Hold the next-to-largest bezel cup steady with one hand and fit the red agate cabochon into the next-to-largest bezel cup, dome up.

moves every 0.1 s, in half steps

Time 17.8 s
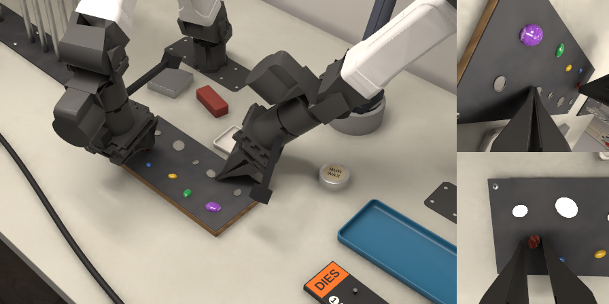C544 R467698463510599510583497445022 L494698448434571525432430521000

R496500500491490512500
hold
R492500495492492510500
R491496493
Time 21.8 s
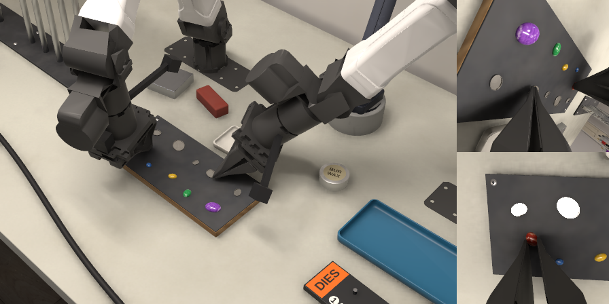C544 R466700462509599509585497447011 L493697448433570525433429520000

R542448485492568502497
R560454483492588502500
R569460483494598501497
R560478488496580498500
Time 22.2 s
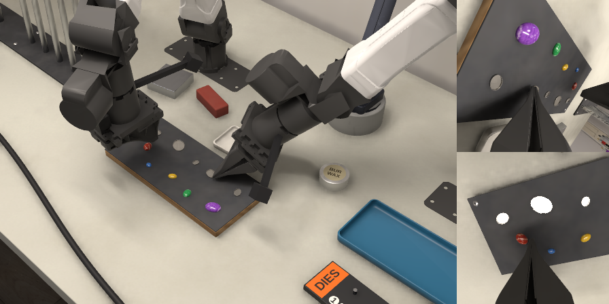C544 R471694460508600503566497425000 L493697448433570525433429520000

R545492490500558496500
hold
hold
hold
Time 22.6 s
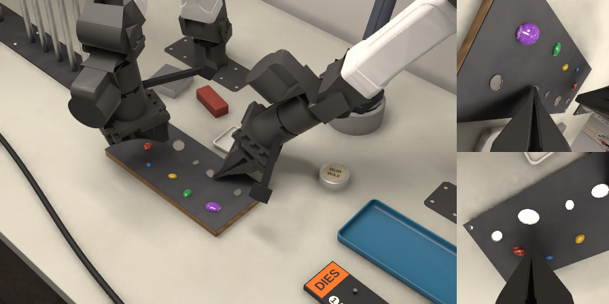C544 R475694460509600503548499412000 L493697448433570525433429520000

R510494494495506499500
hold
R500500500500500500500 L500500500500500500500
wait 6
R499498498
R499498498498500501500
hold
hold
R508496490495518499500
R518494483491538496500
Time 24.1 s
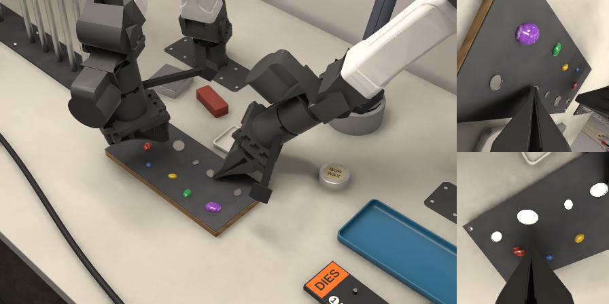C544 R475694460509600504546499411000 L493697448433570525433429520000

R534494475488564491500
R548490467483584487500
R556486460483600482500 L497496502495504503500
R557484450483608480500 L497496502490510503500
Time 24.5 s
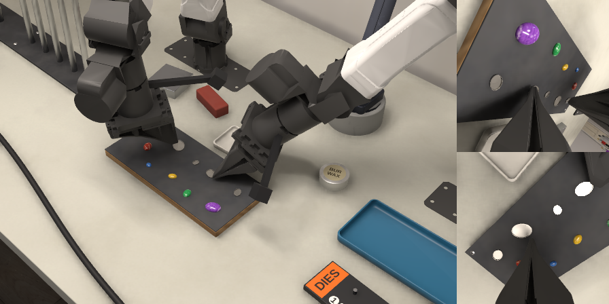C544 R479694459512599499519496402000 L493697448433570525433429520000

R559486447486612476500 L498506501489510502500
R561492446489608474500 L502518499489510497500
R557514450495590480500 L504524500492508495500
R551534453500566488500 L504526500493506492500
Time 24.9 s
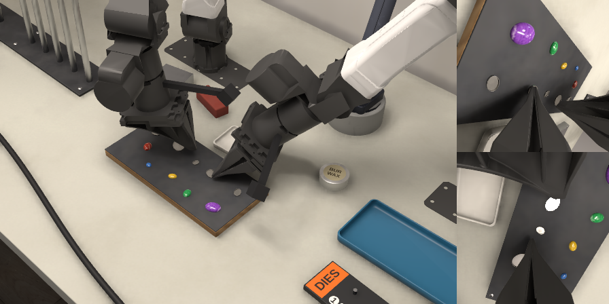C544 R487695455518598490473495404000 L493697448433570525434429524000

R545538455500544496500 L507528500496502493500
R538532459 L507524500498500492500
R526526469 L506522499
hold
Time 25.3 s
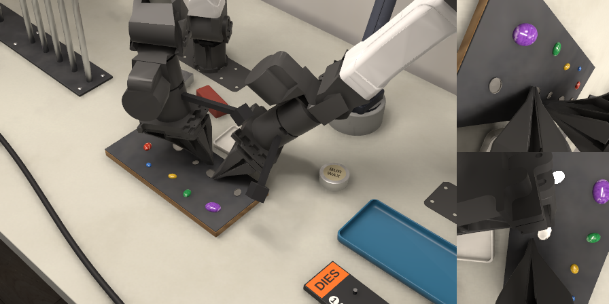C544 R494698451518597487460495409000 L493698448434571525434429525000

R503518489
hold
R502514496 L508524498
R509504495497500495500 L511528498499500491500
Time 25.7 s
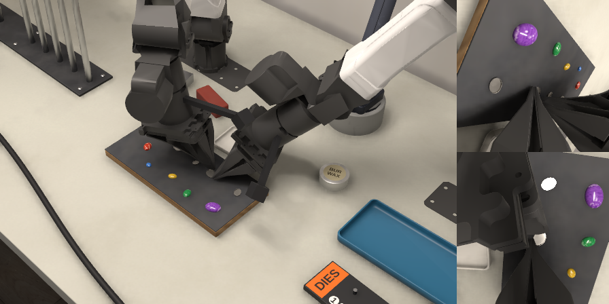C544 R494698449518597485456494410000 L493698448434571525434429524000

R516494491492496491500 L512532497498500489500
R518498492496496489500
R519508496500496488500
R512518505506496494500
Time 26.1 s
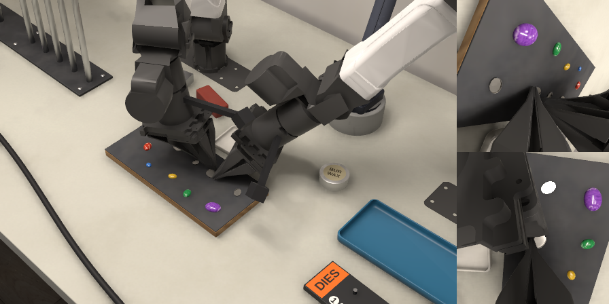C544 R495698448519597484456494410000 L493698448434571525434429524000

R503526512511498498500
R500524512
R500522512
R500522512
hold
R501518509507498500500
R499502503501498502500
R501486497494500501500
R499484503497500502500
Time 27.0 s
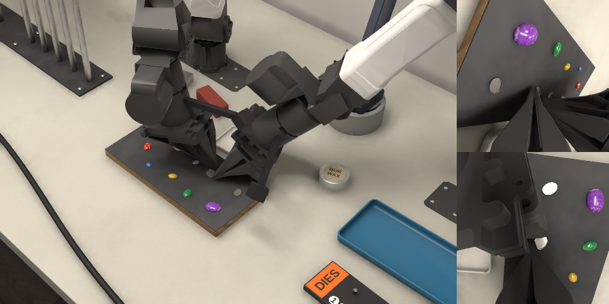C544 R495698448520597485456495410000 L493698448434571525434429524000

R498488513501500502500
R500502519507500500500
R500516523513500499500
R500522519
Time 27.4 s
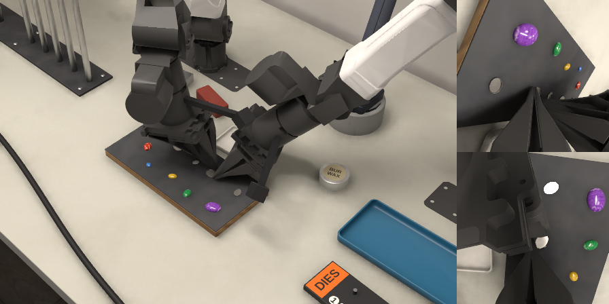C544 R495698449520597485456496410000 L493698448434571525434429524000

R499522514
R497522511509500499500
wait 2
R497514506507506500500
R495514503509514499500
